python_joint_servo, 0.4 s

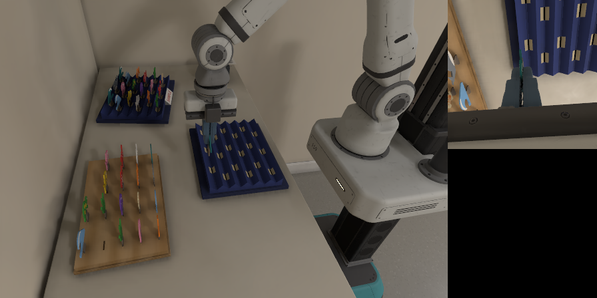R joints -2 18 116 -1 46 93, 513 13 149, 0 -1 -100, -100 1 0, 2. Torso joints 503. Base. Camera 620 550 590, -20 -73 -65, -97 22 6
arm.servo_j([-0.033, 0.317, 2.019, -0.011, 0.805, 1.620])
arm.gripper.move(0.002)
torso.move(0.503)
base.move(0.000, 0.000, 0.000)

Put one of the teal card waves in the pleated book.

arm.servo_j([-0.023, 0.304, 2.042, -0.014, 0.799, 1.613])
arm.gripper.move(0.000)
